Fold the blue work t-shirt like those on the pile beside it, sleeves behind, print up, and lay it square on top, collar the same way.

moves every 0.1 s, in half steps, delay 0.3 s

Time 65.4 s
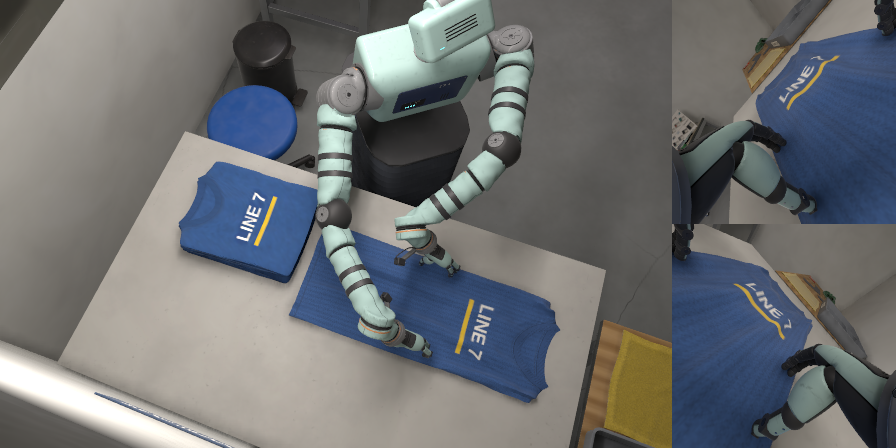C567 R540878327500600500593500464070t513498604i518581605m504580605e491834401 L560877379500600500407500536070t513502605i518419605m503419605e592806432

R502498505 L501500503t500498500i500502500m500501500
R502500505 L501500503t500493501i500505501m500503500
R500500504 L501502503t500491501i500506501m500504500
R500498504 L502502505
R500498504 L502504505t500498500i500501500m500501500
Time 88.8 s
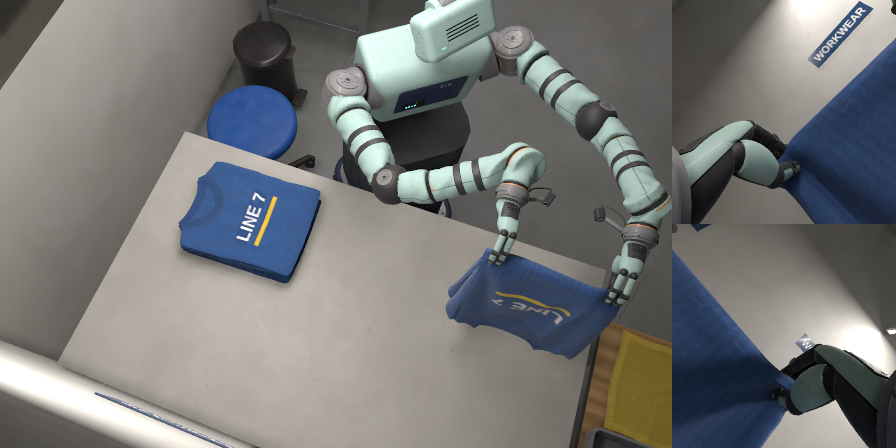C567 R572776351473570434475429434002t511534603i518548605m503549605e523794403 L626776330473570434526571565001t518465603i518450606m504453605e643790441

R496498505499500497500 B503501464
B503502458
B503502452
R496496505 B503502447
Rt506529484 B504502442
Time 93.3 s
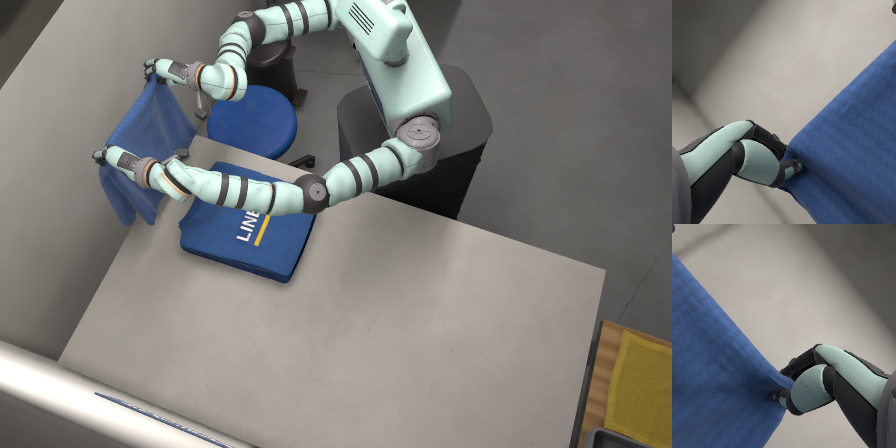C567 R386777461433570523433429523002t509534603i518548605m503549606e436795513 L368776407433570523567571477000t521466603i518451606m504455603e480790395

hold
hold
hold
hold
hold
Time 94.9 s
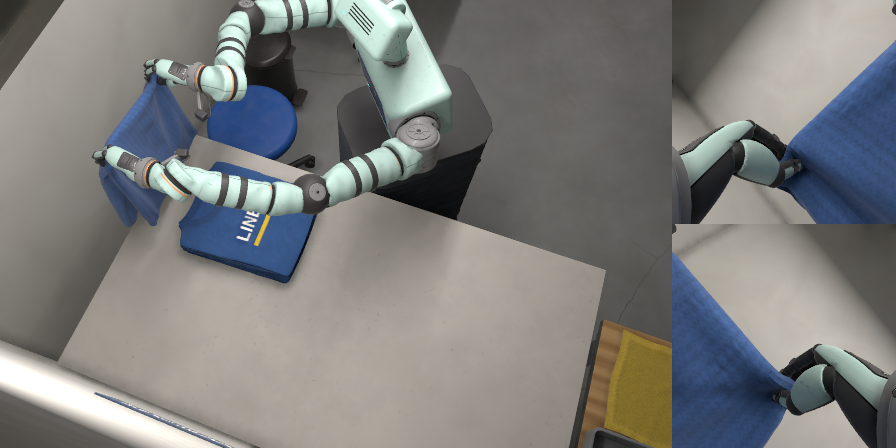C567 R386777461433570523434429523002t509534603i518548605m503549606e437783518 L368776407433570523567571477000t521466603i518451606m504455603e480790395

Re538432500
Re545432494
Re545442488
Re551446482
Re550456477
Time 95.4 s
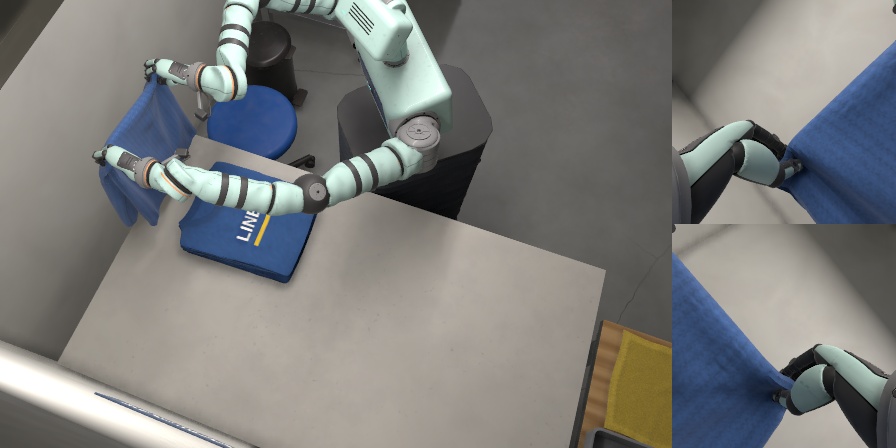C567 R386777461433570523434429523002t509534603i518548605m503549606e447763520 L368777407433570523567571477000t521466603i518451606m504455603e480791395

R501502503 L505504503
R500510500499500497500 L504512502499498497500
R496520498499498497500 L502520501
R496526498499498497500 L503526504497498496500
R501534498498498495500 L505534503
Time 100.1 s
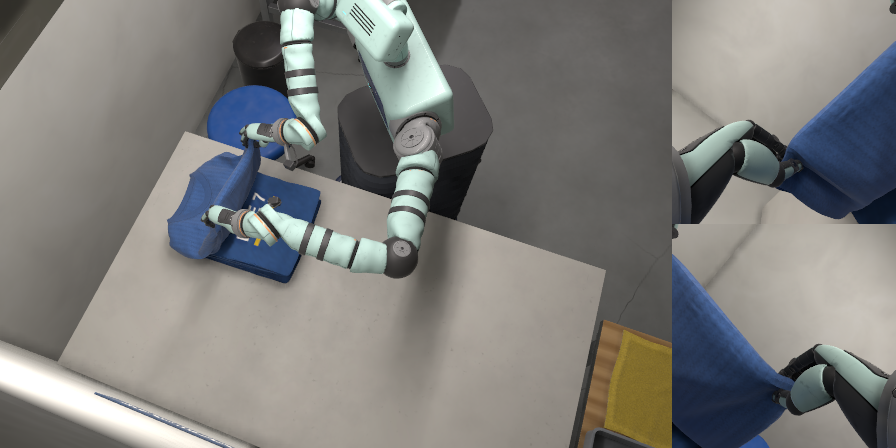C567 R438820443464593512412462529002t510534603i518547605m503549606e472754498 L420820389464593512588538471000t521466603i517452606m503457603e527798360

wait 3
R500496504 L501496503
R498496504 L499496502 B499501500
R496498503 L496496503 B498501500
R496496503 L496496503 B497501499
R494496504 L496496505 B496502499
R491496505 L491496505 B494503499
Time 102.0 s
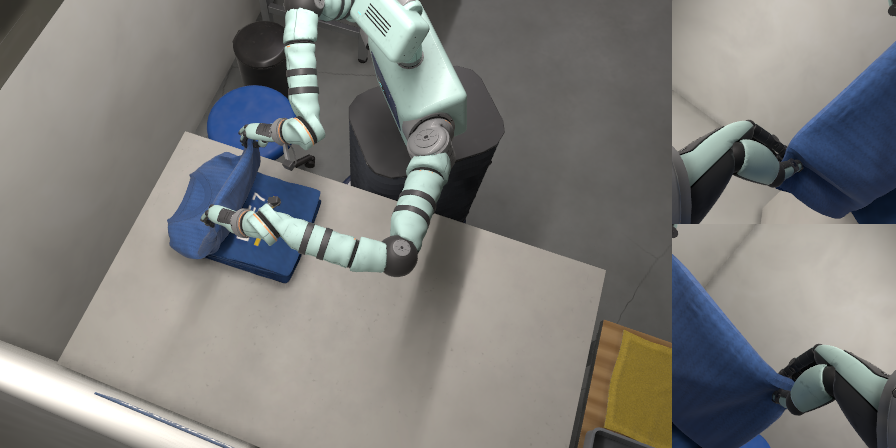C567 R438820443465593511412463529002t510534603i518547605m503549606e476756499 L420820390464593512588538471000t521466603i517452606m503457603e527799361

R473496505499498502500 L476496504500498500500 B486507498
R473496505 L476496504 B486507498
R475496506 L475496506499498502500 B486508498
R471498506 L471496504 B486508498
R471498504 L472496502 B485508498
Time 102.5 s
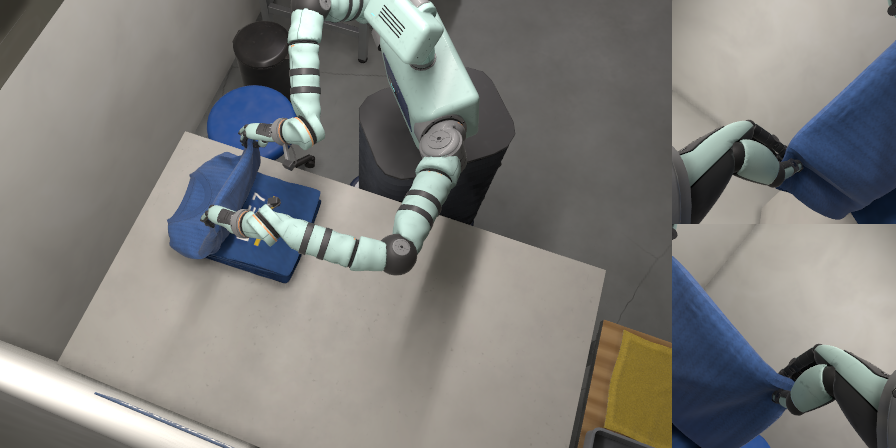C567 R438820443464593511412463529002t510534603i518547605m503549606e480759500 L420820390465593512588537471000t521466603i517452606m503457603e527800363

R471496504 L473496505 B485508498
R471496506500498500500 L475494506500498500500 B485508498
R471496506 L473494505 B485507498
R471496504 L471496504 B485507498
R473496505 L473496505 B486508498
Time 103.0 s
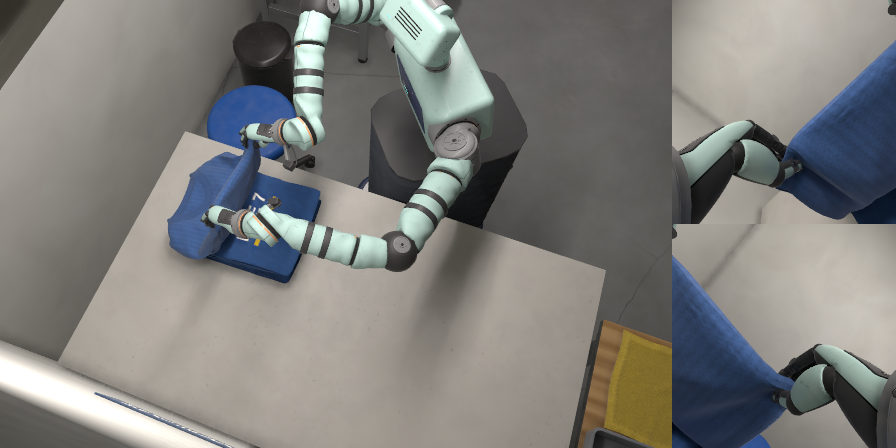C567 R438820442464593512412463529002t510534603i518547605m503549606e485762501 L420820389464593512588538471000t521466603i517452606m503457603e527801365

R473496505 L473496505 B486508498
R471498504 L474496503499498502500 B485508498
R473498505500498500500 L476496504 B486507498
R475494506 L478494505500498500500 B487507498
R474496508 L475496506 B487507498
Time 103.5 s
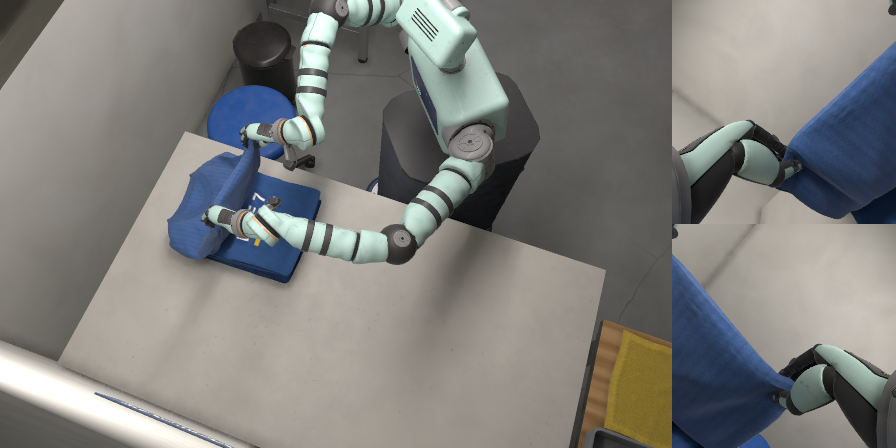C567 R438820442465593512412463529002t510534603i518547605m503549606e491765501 L420820389464593512588538471000t521466603i517452606m503457603e528802370

R475498506 L476498504 B487507498
R479496503 L479496503 B488506498
R481496502499498502500 L483494503 B489506499
R480498504 L482496505497498501500 B489505499
R480496504 L484496506 B490505498
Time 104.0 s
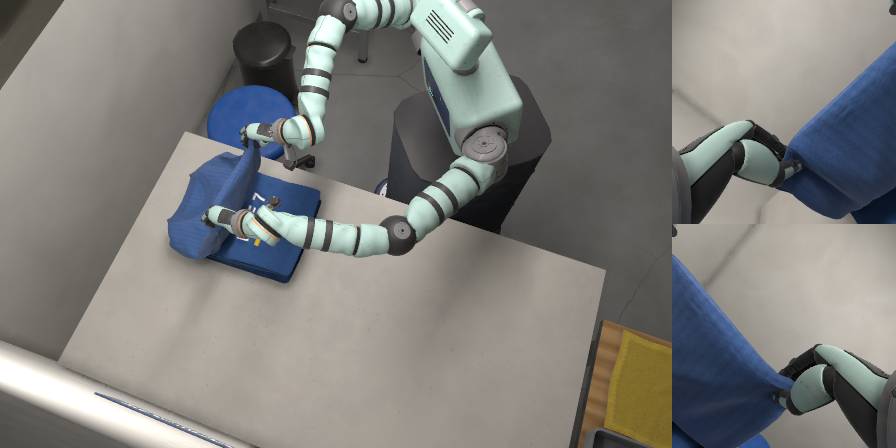C567 R438820443465593512412463529002t510534603i518547605m503549606e496768501 L420820389465593512588538471000t521466603i517452606m503457603e528802376

R484496506 L487496505 B491505498
R487496505 L487496505 B492504499
R488498503 L489498504 B493504499
R488496506 L492496503 B494504499
R491496505 L494496504500498500500 B494503499
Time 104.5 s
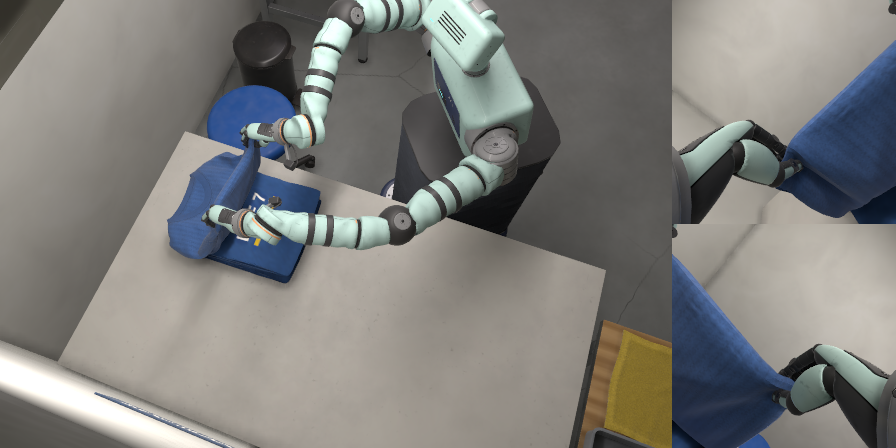C567 R438820443464593512412462529002t510534603i518547605m503549606e500771500 L420820389464593512588538471000t521466603i517452606m503457603e528802382

R494496504 L496496505 B495502500
R496496505 L497494505 B497502500
B498501500
R498498504 L501498503
hold
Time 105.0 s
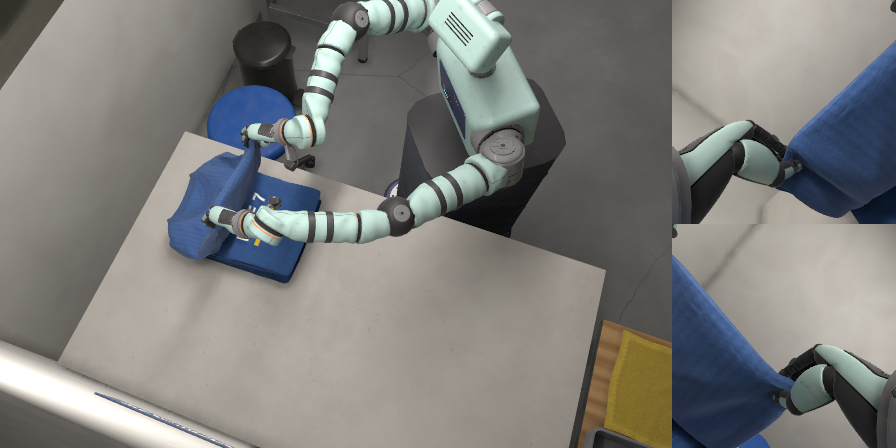C567 R439820442464593512412462529002t510534603i518547605m503549606e502773500 L421820389464593511588538471000t521466603i517452606m503457603e527801387

hold
hold
R504496502 L507496503500500500500
hold
L506496505
hold
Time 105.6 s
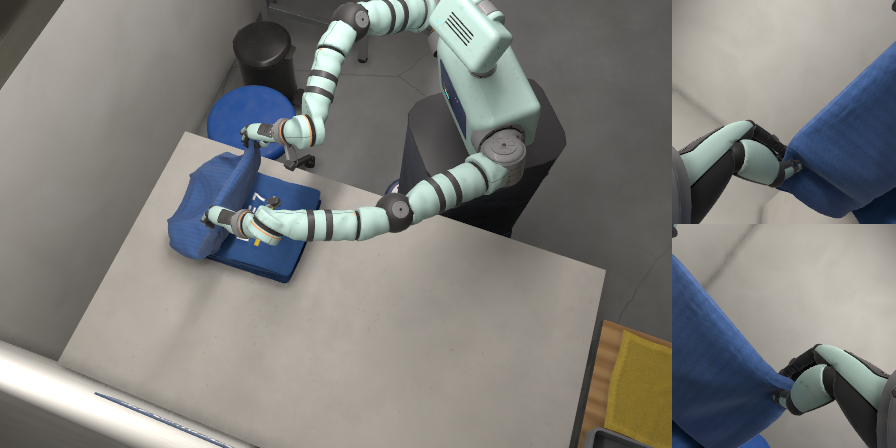C567 R438820443464593512412462529002t510534603i518547605m503549606e503773500 L420820389464593511588537471000t521466603i517452606m503457603e527801388

hold
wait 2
R508502502 L512500503
R513506501 L517506501
R519512498499500497500 L523512498499500497500
R522516495 L526518497
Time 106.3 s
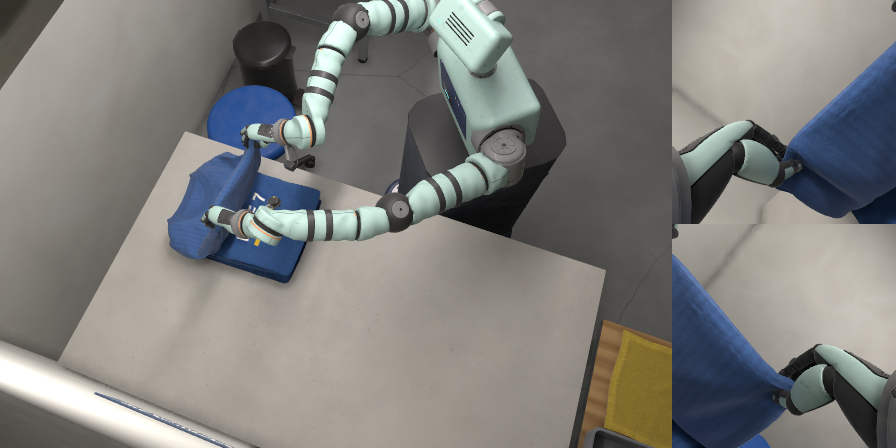C567 R439821442464593512412462529002t510534603i518547605m503549606e503773499 L421821389464593511588537471000t521466603i517452606m503457603e528801387

R527522495499500497500 L530522497499500497500
R531528495498500495500 L535526497500500496500
R534528494 L537528496
R534528494497500496500 L536528495499500497500
R531528495498500495500 L534526494498500495500
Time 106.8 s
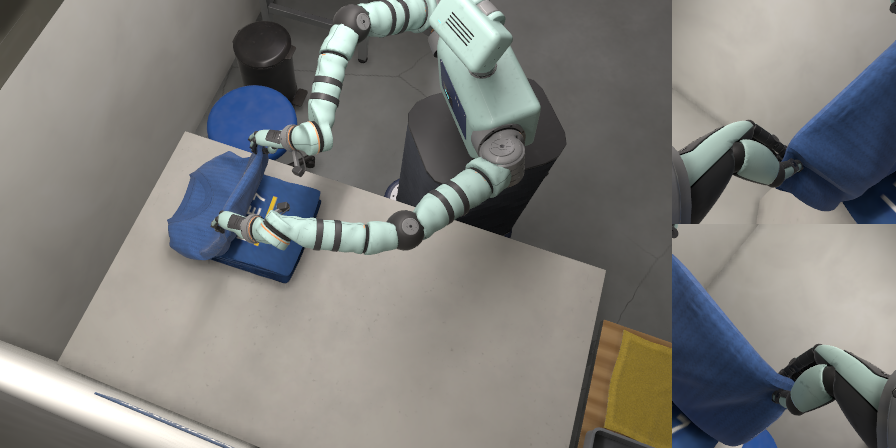C567 R445827440467594511411465529002t510534603i518547605m503549606e503773498 L427827387467594511589535471000t521466603i517452606m503457603e534805376

R531528495 L534526494
R531528495499500497500 L534530494500502496500
R532528493498500495500 L534528494500502496500
R532530493 L532528493498500495500
R531530495497500496500 L531530495
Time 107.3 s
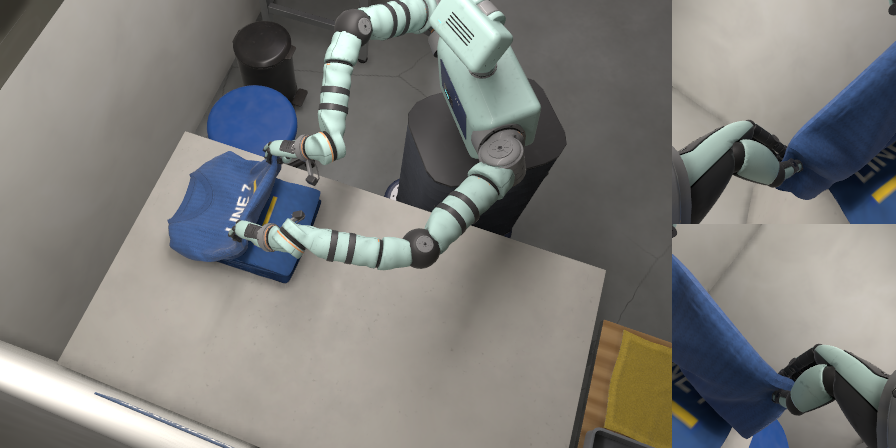C567 R453836438470595510410468530002t510534603i518547605m503549606e504775496 L436836385470595510590532471000t521466603i517452606m503457603e543809368

R531530495497500496500m501487494 L531528495499500497500
R531530495500500496500 L532528493499500497500
R530530492500500496500 L532530493500500496500
R530530492 L532528493498500495500e517504488
R529528494497500496500 L531530495e519504489
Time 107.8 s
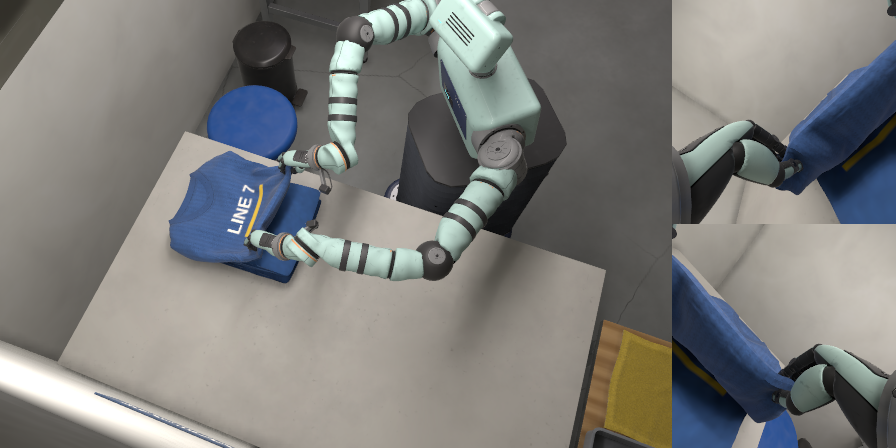C567 R461845436473596509409472530002t510534603i518547605m502549606e505777492 L444845382473596509591529470000t521466604i517452606m503457603e550812362

R531530495 L529528494499500497500
R532530493498500495500e501526485 L530530492500500496500
R530530492e493536492 L532530493498500495500
R528530493498500495500e492536494 L529530494498500495500
R529530494498500495500 L527530495498502495500
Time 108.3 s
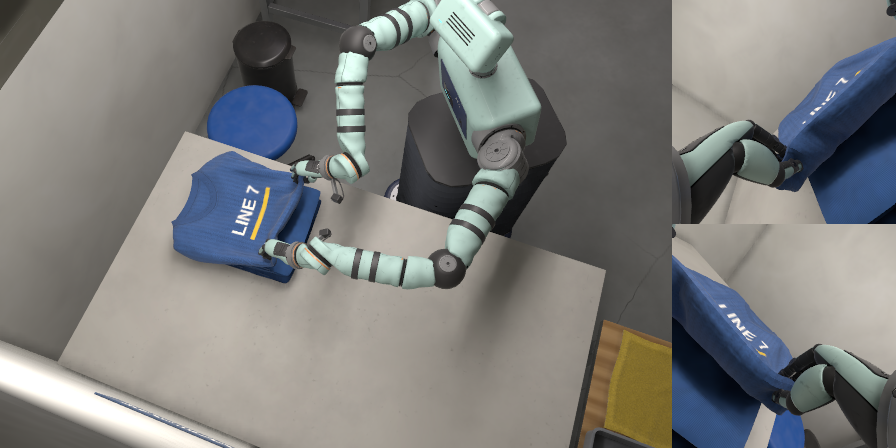C567 R470854433476597508408475530002t510534603i518547605m502549606e507782488 L452854380476597508592525470000t521466604i517452606m503457603e557814358

R527528495497500496500 L527528495498500495500
R521522497497500496500 L524522496498500495500
R516516499498500495500 L517516497498500495500
R512510499 L511510501
R506504501
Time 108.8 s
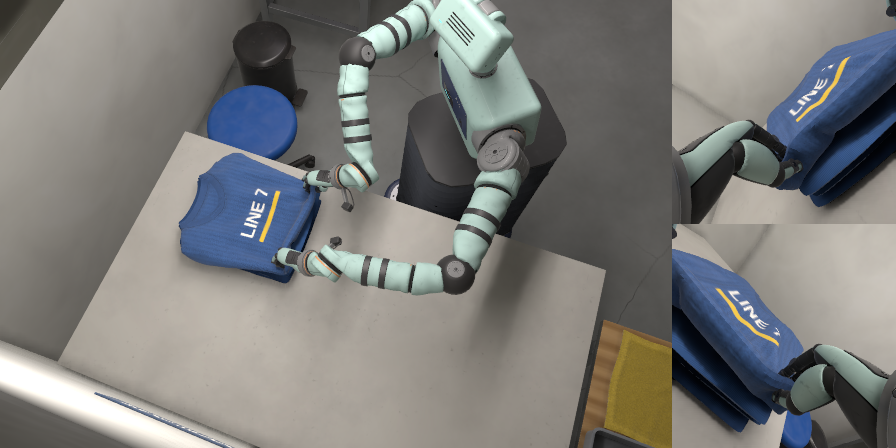C567 R476863430480598506407479531002t510533603i518547605m502549606e506788486 L460863377480598506593521470000t521466604i517452606m503457603e561816356

L504500502
L504498502
hold
hold
hold
hold
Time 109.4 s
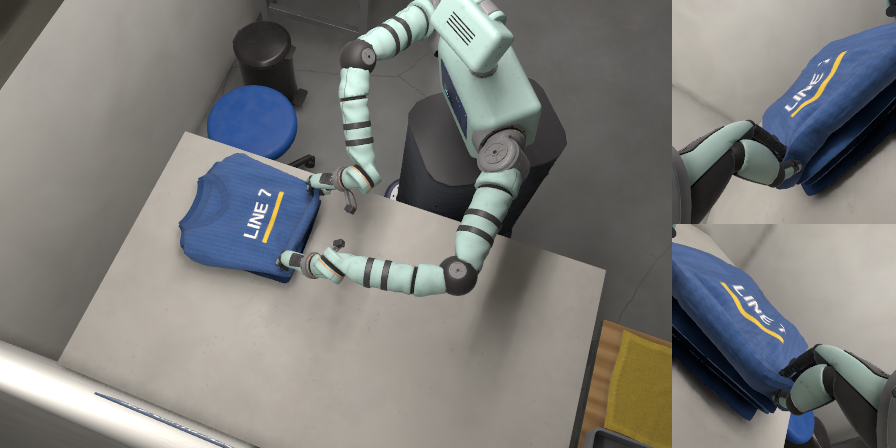C567 R478864430482598506407481531002t510533603i518547605m502549605e507789486 L461864377482598506593519469000t521466604i517452606m503456603e562816355

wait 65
Rt506523489i499485493m502491496 Lt496476488i499518491m501503498
Rt504506497i500497498m502500498 Lt494494497i500504497m501495501
Rt503492501i500507501m502506500 Lt492508501i500494500m501489502
Rt503490501i499508500m501507499 Lt491511501i499492500m500489502
Rt502489501i499508500m501507500 Lt492511500i500493500m500491501
Rt501493501i500505500m500503500 Lt495509500m500496501
Rt500498500i500501500 Lt499502500i500499500m500499500
Rt500498500i500502500m500502500 Lt501502500i500498500m500499500
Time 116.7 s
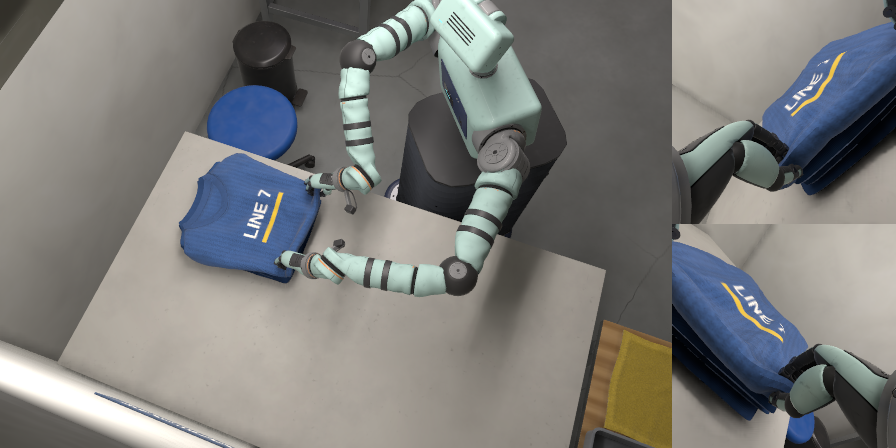C567 R478865430482598506407481531015t513526604i518553605m504554605e507789486 L461865377482598506593519470015t514474604i518446605m504446605e562816355

R506496501t500498500i500502500m500503500 L504494502i500497500m500498500
R509494500 L504492500499500497500i500498500
R509492500499500497500t500495500i500505500m500505500 L507492499t500505500i500495500m500495500
R509490500t500497500i500503500m500502500 L509490500t500502500i500498500m500497500
R509490500499500497500t500493500i500507500m500506500 L509490500498500499500t500507500i500493500m500493500
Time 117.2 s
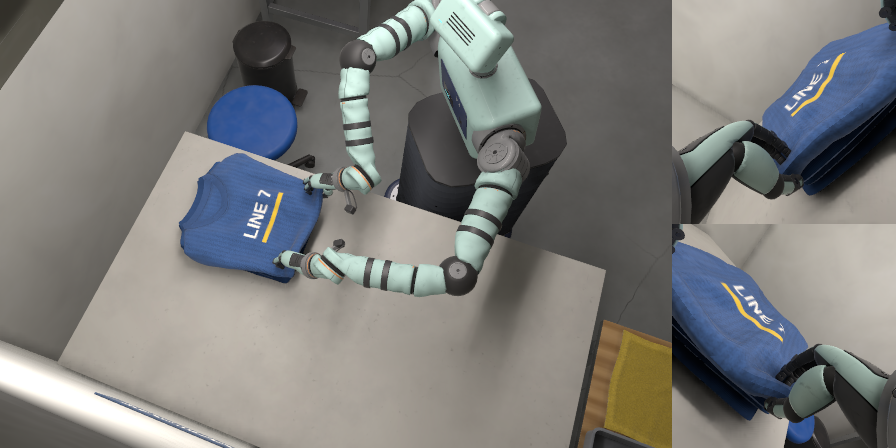C567 R478864430482598506407481531025t513521604i518558605m504558605e507788485 L461864377482598506593519469025t512480604i518442605m503442605e562816355

R509492500t500498500i500502500m500502500 L509492500499500497500t500502500i500498500m500498500
R508492502499500497500t500493500i500507500m500507500 L509492500499500497500t500507500i500494500m500494500
R509492500t500498500i500501500m500502500e494510504 L509490500499500497500t500502500i500499500m500499500
R509492500499500497500t500493500i500507500m500507500 L509490500499500497500t500507500i500494500m500494500
R508492502t500498500i500501500m500501500 L508492502t500501500i500499500m500499500
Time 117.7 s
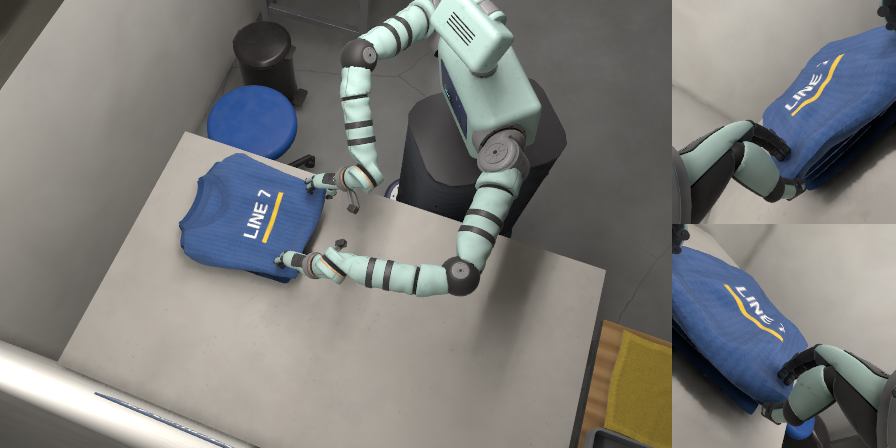C567 R480863429484599505406483531036t513515604i518564605m504564605e507787485 L463863376484599505594517469036t512485604i518436605m503436605e563814355

R508492502t500493500i500507500m500506500 L508490502499500497500t501506500i500494500m500494500
R509492500499500497500t500499500i500501500m500501500 L509490500t501501500i500499500m500499500
R509486500t500494500i500506500m500507500 L509484500499500497500t500507500i500493500m500493500
R506476501497500496500t500493500i500507500m500507500 L506478501497500496500t500508500i500492500m500492500
R504466502498500495500 L503466504497500496500
